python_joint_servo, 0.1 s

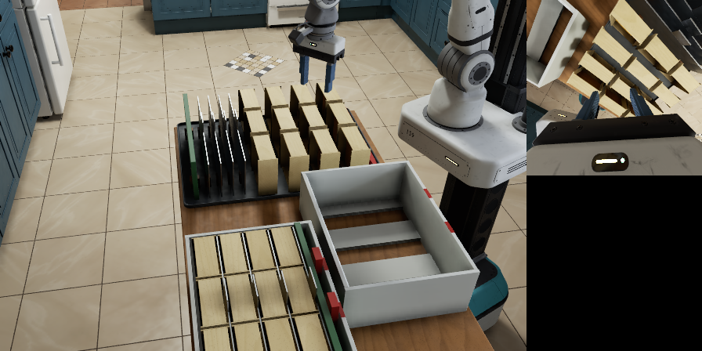R joints 10 8 109 0 63 -33, 493 -78 246, 0 0 -100, 38 -92 0, 56. Torso joints 504. Base. Camera 1212 848 876, -41 -67 -62, -85 53 0
arm.servo_j([0.178, 0.141, 1.904, 0.000, 1.096, -0.569])
arm.gripper.move(0.056)
torso.move(0.504)
base.move(0.000, 0.000, 0.000)

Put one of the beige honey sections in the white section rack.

arm.servo_j([0.169, 0.222, 1.849, 0.000, 1.070, -0.707])
arm.gripper.move(0.055)
